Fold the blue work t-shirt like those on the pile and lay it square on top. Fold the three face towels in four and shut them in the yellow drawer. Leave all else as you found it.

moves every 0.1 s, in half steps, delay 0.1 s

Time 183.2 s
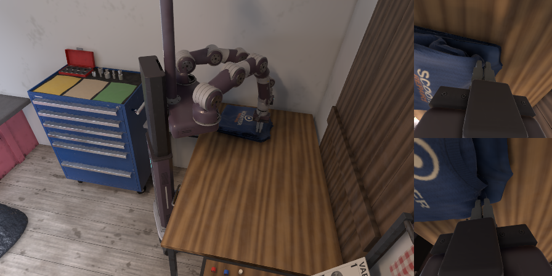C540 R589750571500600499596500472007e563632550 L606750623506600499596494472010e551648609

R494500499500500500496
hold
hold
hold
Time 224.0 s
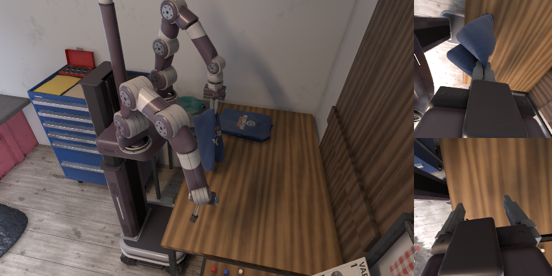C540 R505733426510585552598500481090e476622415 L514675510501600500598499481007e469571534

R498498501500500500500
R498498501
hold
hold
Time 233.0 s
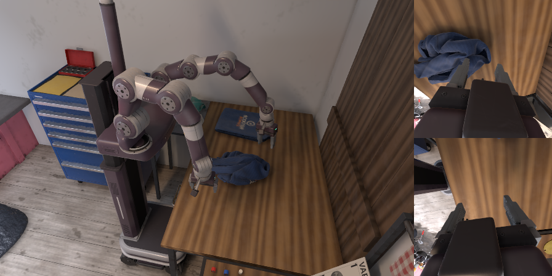C540 R504731441505596527598500481090e477611435 L583721508514599496577486437060e523618524

R498498524490500503500 L452486553507534510500
R498498521491500501492 L460494547506534508500
R500498520491500501500 L463498541505536506500
R500498520491500501488 L465498540504536505500
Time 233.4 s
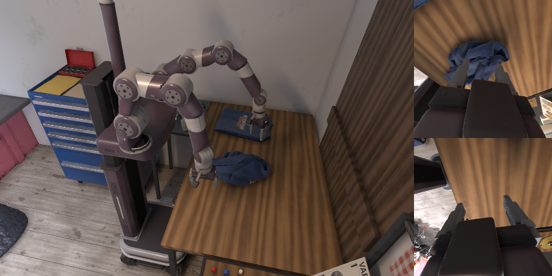C540 R504730446503598519598500481090e479608441 L573718520509600498558493419060e521610530

R498500521493500500500 L467498539502534503500
R496500522493500500495 L468498538502534503500
R497498520491500501500 L470498537504536505500
R497498517492500503495 L471500536504534505500
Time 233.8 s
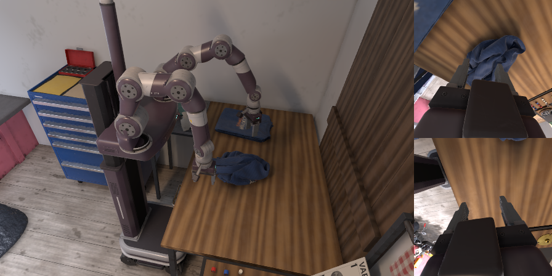C540 R504731451503599512598500481073e482607446 L566718528506600498534496406060e519606535

R500500517492500503500 L475498533502534503500
R499500518493500500495 L474498532502534503500
R497498517493500500500 L475498530502534503500
R498498514491500501500 L477498529502534503500
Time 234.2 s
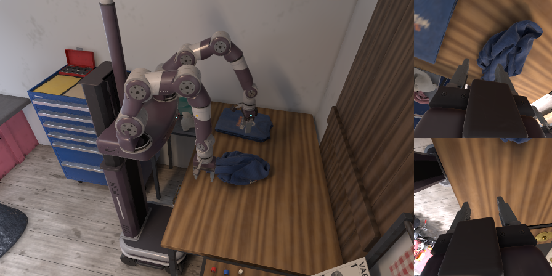C540 R504731455501600506598500481063e487606452 L560718536503600499508498400060e518604539

R498500511494500502500 L482498523502530503500
R497500510496500501497 L486498518502522503500
R496498505 L490498510501514502500
R497500502 L494498505501508502500
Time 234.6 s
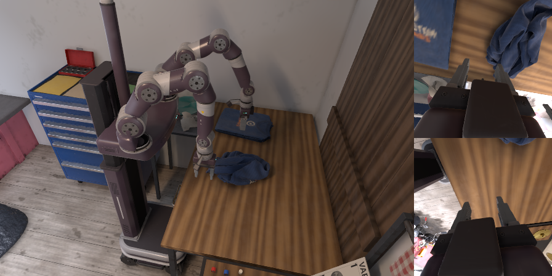C540 R504730458500600501598500481060e494604457 L556718541500600500485500401060e517603542

R498500501498500501500
hold
L500498500
hold
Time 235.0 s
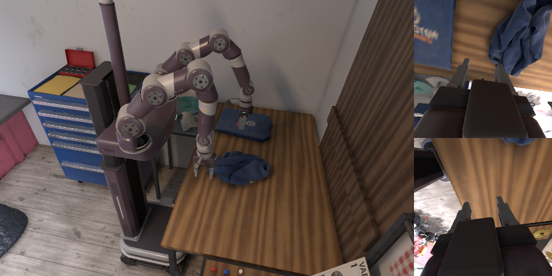C540 R504731458499600499598500481060e496604458 L556718542500600500481500402060e517603543

hold
hold
L497498500
R498500497 L496498498
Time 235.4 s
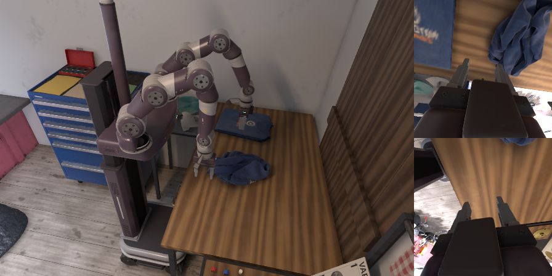C540 R504730458499600499598500481060e496604458 L556718542500600500482500402060e517603543

hold
R496498498
hold
hold
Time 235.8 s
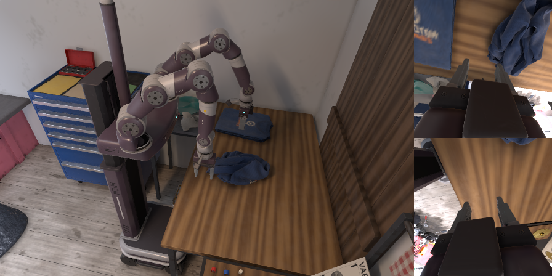C540 R504730458499600499598500481060e496604458 L556718542500600500482500402060e517603543

R497500500 L499498498
R498500501
R498500504502504499500 L497498500
R499500508502510499500 L494498499
R502498516500518500500 L490498500
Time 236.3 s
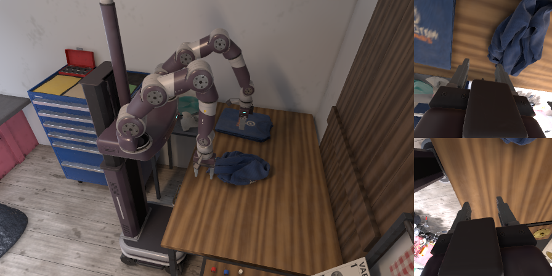C540 R504731458500600500598500480060e495604458 L556718542499600500482500402060e517603542

R502500523500524500500 L488500501
R506504528500530500500 L486502501500502500500
R506506532500534500500 L481502501
R508506534502536499500 L481502501
